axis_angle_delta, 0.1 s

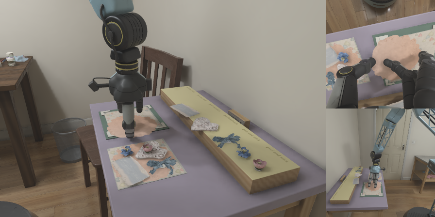R 675 -14 29, -1 8 -100, -1 100 8, 20, tips 0 -26 175, 30 107 170, 0 18 176, -30 106 171. Base. Camera 708 -638 373, 10 90 -42, 99 -10 1

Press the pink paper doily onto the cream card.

position: 0.0 0.1 0.0; rotation: -0.88 -0.48 0.01 0.7; gripper: 2.9; thumb: 0.0 -0.1 0.1; index: 0.0 1.6 -1.2; middle: 0.0 0.7 0.2; ring: 0.0 1.6 -1.2
base: 0.0 0.0 0.0
